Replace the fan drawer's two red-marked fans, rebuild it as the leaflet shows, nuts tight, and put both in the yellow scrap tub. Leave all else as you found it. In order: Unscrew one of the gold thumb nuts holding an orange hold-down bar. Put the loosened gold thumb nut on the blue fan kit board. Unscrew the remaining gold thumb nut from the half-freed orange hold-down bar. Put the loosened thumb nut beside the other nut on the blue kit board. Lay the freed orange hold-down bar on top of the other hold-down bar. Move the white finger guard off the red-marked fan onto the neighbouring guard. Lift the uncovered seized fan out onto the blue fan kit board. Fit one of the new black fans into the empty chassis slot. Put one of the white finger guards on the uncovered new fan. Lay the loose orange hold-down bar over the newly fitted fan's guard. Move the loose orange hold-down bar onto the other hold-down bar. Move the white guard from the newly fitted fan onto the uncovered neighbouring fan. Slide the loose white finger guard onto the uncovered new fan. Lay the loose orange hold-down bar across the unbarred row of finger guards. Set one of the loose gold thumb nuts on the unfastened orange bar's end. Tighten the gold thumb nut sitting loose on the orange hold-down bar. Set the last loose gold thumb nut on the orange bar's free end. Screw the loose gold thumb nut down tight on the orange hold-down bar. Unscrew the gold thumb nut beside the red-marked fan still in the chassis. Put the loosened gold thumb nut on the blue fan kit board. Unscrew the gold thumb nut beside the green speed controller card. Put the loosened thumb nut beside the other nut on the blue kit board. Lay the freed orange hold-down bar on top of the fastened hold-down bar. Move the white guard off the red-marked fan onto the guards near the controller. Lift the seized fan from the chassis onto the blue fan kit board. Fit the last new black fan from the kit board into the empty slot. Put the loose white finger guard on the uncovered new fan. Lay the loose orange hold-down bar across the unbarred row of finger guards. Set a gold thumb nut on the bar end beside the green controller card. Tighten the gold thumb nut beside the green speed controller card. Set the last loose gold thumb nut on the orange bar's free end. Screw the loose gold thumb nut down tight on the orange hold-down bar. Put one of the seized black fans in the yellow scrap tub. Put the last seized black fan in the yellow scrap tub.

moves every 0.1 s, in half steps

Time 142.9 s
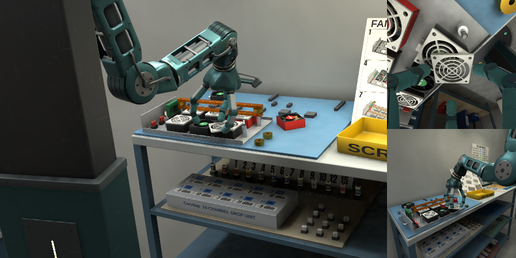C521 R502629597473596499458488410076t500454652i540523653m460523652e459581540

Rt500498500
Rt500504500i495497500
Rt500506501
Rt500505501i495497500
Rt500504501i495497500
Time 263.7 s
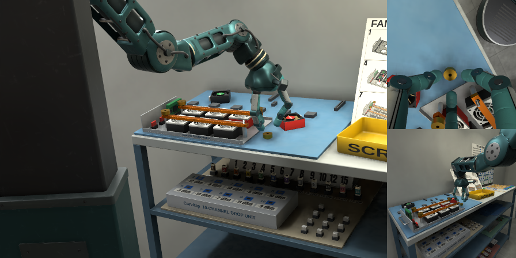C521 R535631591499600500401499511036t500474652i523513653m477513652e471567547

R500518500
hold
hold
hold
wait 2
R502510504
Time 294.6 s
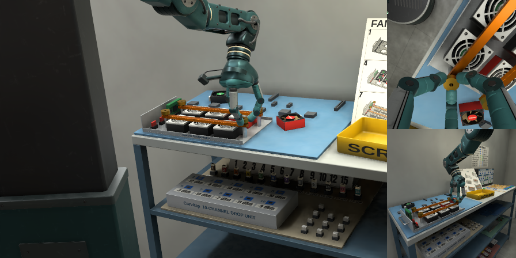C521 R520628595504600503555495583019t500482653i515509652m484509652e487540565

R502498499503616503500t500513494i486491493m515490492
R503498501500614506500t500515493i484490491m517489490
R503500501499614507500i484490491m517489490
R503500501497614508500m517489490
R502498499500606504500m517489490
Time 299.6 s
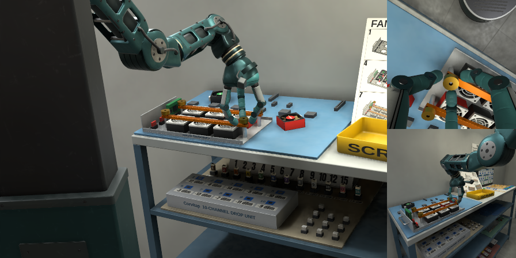C521 R520628595499600500410499543033t500475652i522512652m479512653e465568550

R499498498502378499500
R499500498502378499500
R502500499502388499500
R504500498502430499500
hold
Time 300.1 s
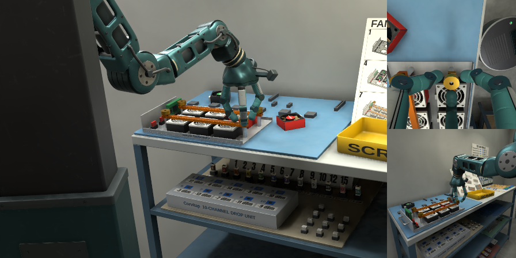C521 R521628595500600500413500451033t500475652i522512652m479512653e460575538

R500500500500496500500
hold
hold
R500500500500502500500t500503500i498499500m503498500
R500500500500504500500t500505500i496498500m505497500
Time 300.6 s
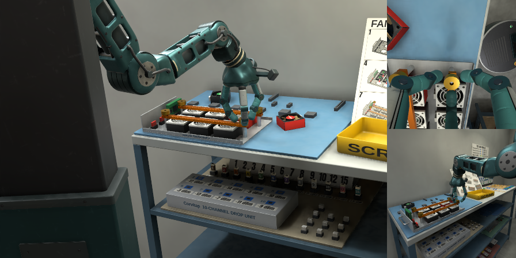C521 R521628595500600500413500450032t500476652i521512652m479512653e460576538

R500500500500506500500t500505500
R500500500498506501500t500505500i496498500m505497500
R500500500500506500500t500505500i496498500m505497499
R500500500500516500500t500500499i496498500m501500499
R499500498500554500500t500503499i497498499m505497498
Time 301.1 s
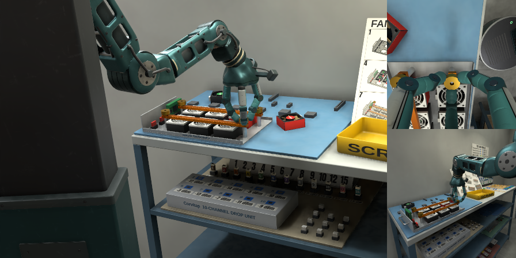C521 R521627595500600500410500457022t500481653i517510653m484510653e460575539

R497502499498592501500t500508496i491495495m511494494
R498500501498612501500t500511495i490494494m513492493
R500500500499618498500t500512495i489493494m514492493
R500500500499620498500t500513494i487493493m515491492
R498498501499620498500t500513494i486491492m516490491
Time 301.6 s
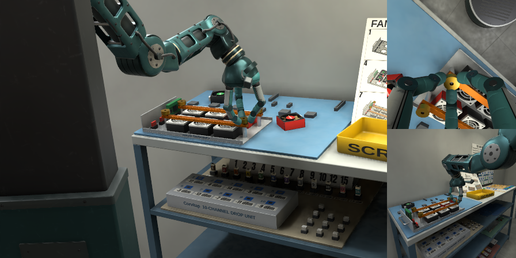C521 R521628595500600500413500549019t500482652i516509652m485509652e465568551

R498498501498618501500
R498498501498614501500
R497498499500596500500
R497498499500574500500
R498498501500562500500t500511495i488493493m513492493
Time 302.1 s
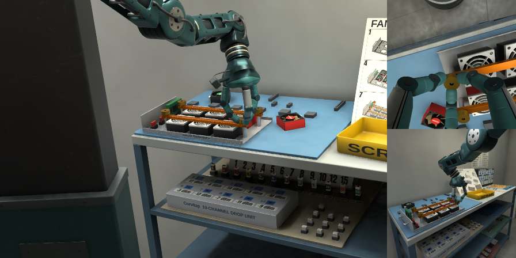C521 R521628595500600500480500598019t500482652i516509652m485509652e478551563

R498498501502566499500t500509496i491494495m511493495e546420529
R497498499507586497500t500511495i489493494m512492493e544438512
R497498499509606496500t500509496i491494495m511493494
R498498501508616499500t500510496i490493495m512492494
R498498501505618502500i490494495m511492494
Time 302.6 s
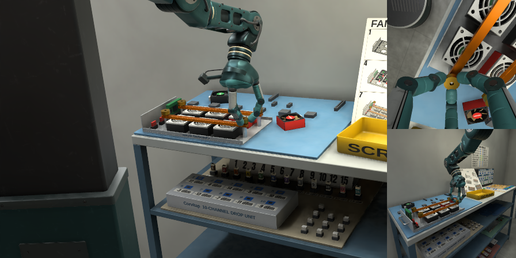C521 R521628595504600503563495578020t500482652i516509652m485509652e488539565

R499498503500614504500m511492494
R502498504499614507500i490493495m511492494e514524464
R502498504499610507500
R501498502500604506500i489493494m512491493
R499498498500572504500t500512494i489492493m515490491
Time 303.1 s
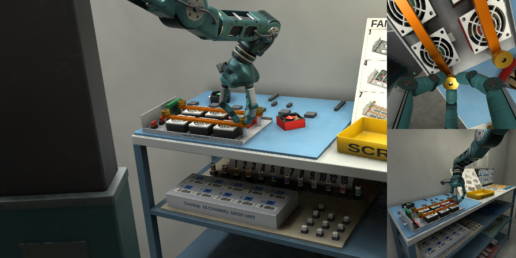C521 R521628595502600500600498499020t500482652i515509652m484509653e489549554

R497500499501534502500t500514493i487492492m517489490
Ri487492492m516489490
Ri487492493m516489491
Rt500515493i487491492m517488490
R496500502500502500500t500523487i477485484m527483481
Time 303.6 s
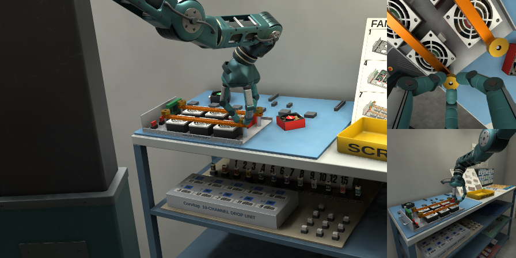C521 R521628595500600500597500475019t500481652i515509651m485509652e487553551

R496500502500508500500t500530482i469481475m534478472
R498500501500540500500t500530481i469481474m534478471
R498500501500582500500i469481475m534479472
R496500502499610498500i470481476m533479472
R496500502499620498500i470481476m533478472
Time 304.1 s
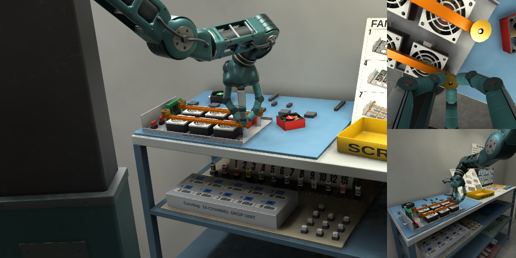C521 R521628594500600499573499432018t500482652i514508651m485508652e481562544

R496500502500620500500i470481476m533478472
R499500503500622500500i470481476m533478472
R504500498499622498500t500527483i466479473m532479473
R505500496499620496500i465478473m532479473
R502500495501588497500t500525484i465478473m534478472
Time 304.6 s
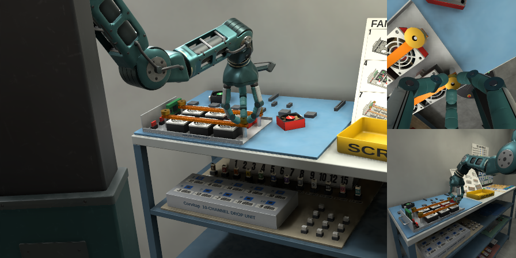C521 R521628595499600499477499403018t500485651i516509652m484509652e466574536

R499500498501544497500i466479473m535477470
R501502497i466479472m533479471
Ri465479472m533479472
Rt500523487i467480475m530481476
Rt500510495i484490491m515491491
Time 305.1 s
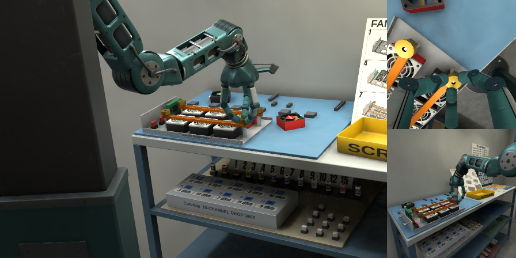C521 R520627595500600500459500409017t500486650i518510652m487508652e463575536

Rt500499500i499500500m500500501
Rt500499500i501500500m499500500
R502502495t500499500i501500500m499501500
Rt500499499i501501499m499501499
Rt500497499i503502499m497501499
Rt500492501i505503500m492504500
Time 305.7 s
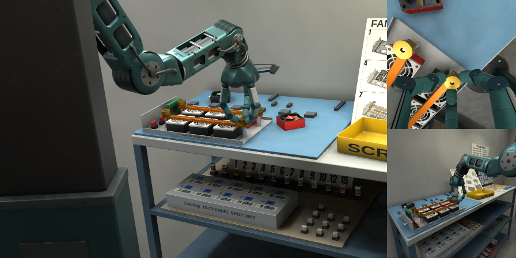C521 R521628595500600500459500409026t500480651i521512652m483510652e463575536

Rt500491501i503502500m492505500
Rt500494501m494503500
Rt500498501m498501500
R500484500
R501462502
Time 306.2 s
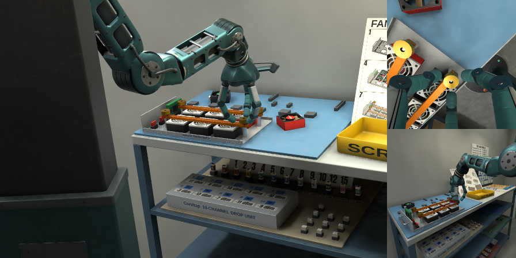C521 R521625595500600500459500409037t500473652i523513652m476514652e463575536

R501448502
R500448500m501500500
R500464500
R500484500
hold
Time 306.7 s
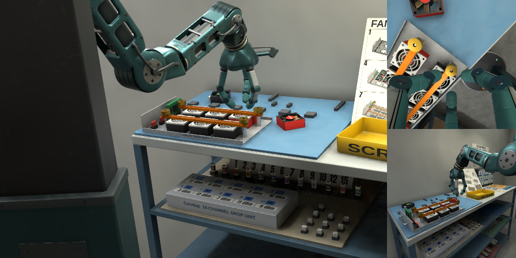C521 R521617595500600500459500409036t500473653i523513652m477513652e464574537

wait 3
R501500502
hold
hold
R500500500
hold
hold
B506500493
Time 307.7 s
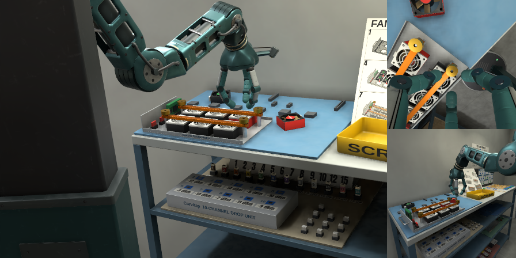C521 R521617595500600500459500409036t500473653i523513652m477513652e465574537

B520500480
R503500501 B536499467
B545499464
B545499465
B536500473
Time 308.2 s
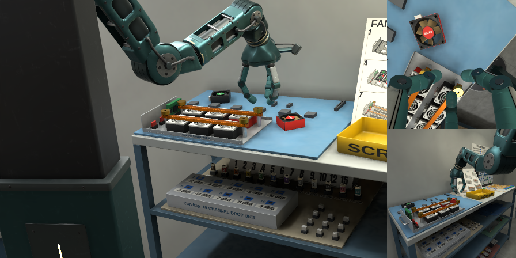C521 R537617600500600500447500415036t500473653i523513652m477513652e474574549

B519501488
R495494487
hold
hold
hold
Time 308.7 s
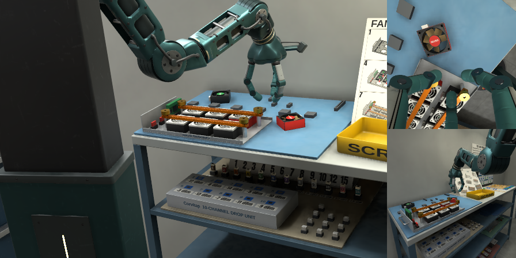C521 R539616601500600500445500416036t500473653i523513652m477513652e476574553

hold
hold
hold
hold
hold
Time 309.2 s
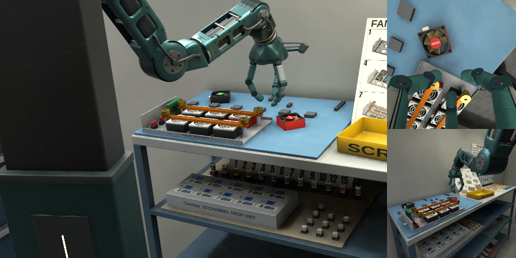C521 R540617602500600500445500416036t500473653i523513652m477513652e476574553

hold
R500502504500482500500 B500500500
R500502507500460500500
R499498505500440500500
R496496505500428500500
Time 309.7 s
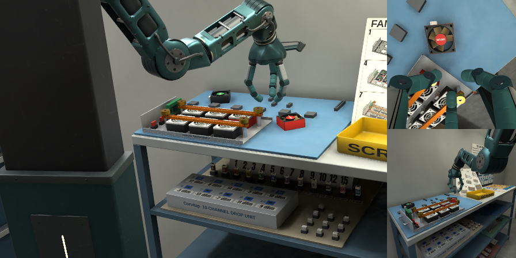C521 R540617603500600500462500408036t500473653i523513652m477513652e478573553

R495496503500420500500
R494498506501416502500
R498498508501416502500
R498498508500418500500
R498496508500418500500
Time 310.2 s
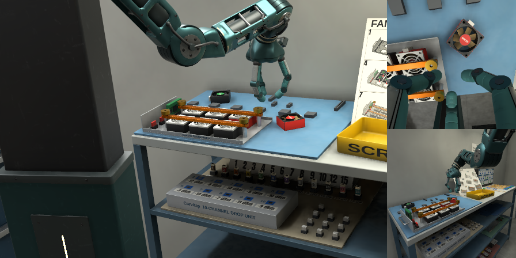C521 R539616604500600500533500406036t500473653i523513652m477513652e488566557

R495496508501418497500
R493496504509418480500
R490498503520418463500
R488500503525418445500
R488500503524420434500
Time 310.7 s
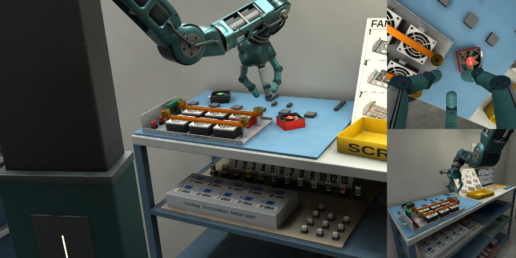C521 R538615606517598513588491453036t500473653i523513652m477513652e485568557

R490500503512424434500
R494498506499426440500
R495500508485428448500
R495500508477432453500
R495500508470434457500
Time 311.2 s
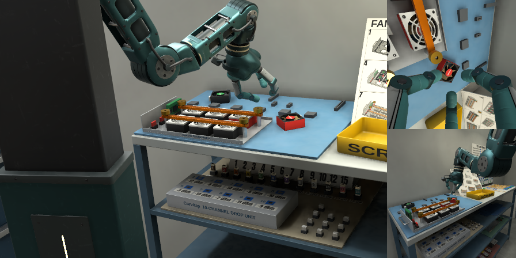C521 R536615608547579539579442522036t500473653i523513652m477513652e471576552

R495498508465436461500
R495496508459436466500
R495496508455436471500
R496498509451434476500
R496498509449434484500
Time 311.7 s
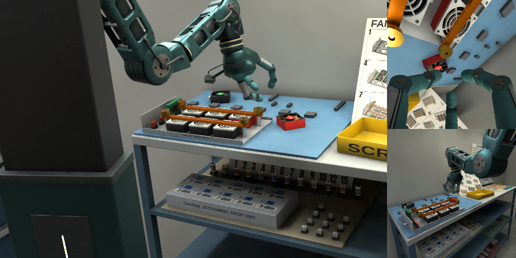C521 R535614610547580538530445578036t500473653i523513652m477513652e468576557

R498496508445430493500
R499494510443428506500
R500496512437424526500
R500496512434422542500
R502496511448420538500
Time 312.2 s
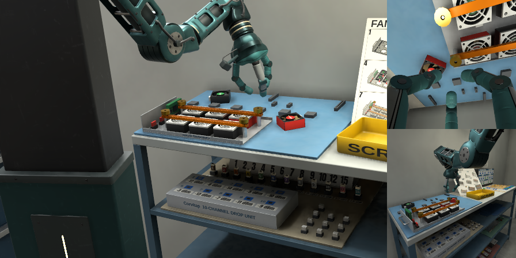C521 R534614611515598513471492595036t500473653i523513652m477513652e477566572

R498498508467418527500
R493498504483418515500
R492496502493424504500
R494498501500438500500
R497500502502456499500
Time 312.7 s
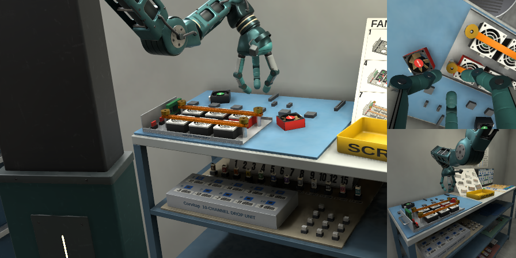C521 R532613613500600499417500556036t500473653i523513652m477513652e476565573

R499500503502476499500
hold
hold
hold
hold
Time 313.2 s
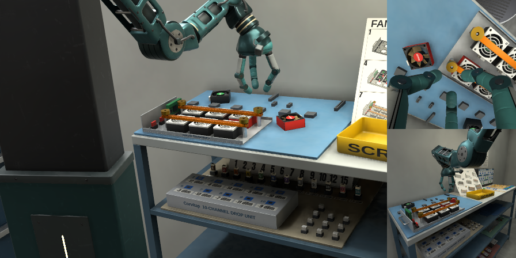C521 R533613613500600500412500547036t500473653i523513652m477513652e475567572

hold
R500514500500530500500
R500528500500562500500
R500540500500586500500
R500544500498600501500
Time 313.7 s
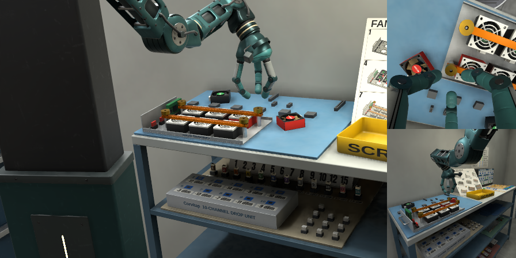C521 R532617613500600500429500570036t500473653i523513652m477513652e478562576

R502538499498598501500
R502528499500590500500
R501522497502588499500
R498518497505598497500
R499514498509608495500
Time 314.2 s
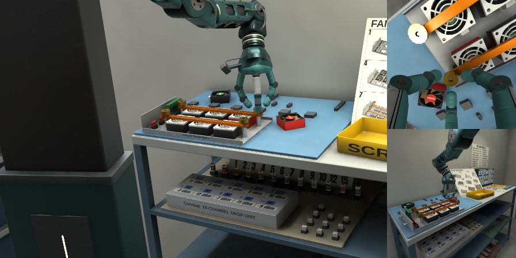C521 R532626613501600502516498599036t500473653i523513652m477513652e492544585

R500510496509612495500
R501504497506612499500
R499502498505612504500
R500500500501612506500e523502472
R502500499499610510500
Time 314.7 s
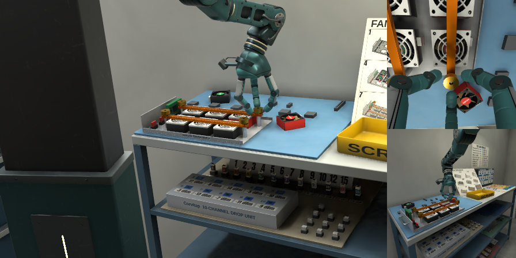C521 R532627613505600503588494547036t500473653i523513652m477513652e500540580

R503502501497604511500
R501500502498586508500
R497502499499570503500
R496500498500564500500
R499500498500562500500
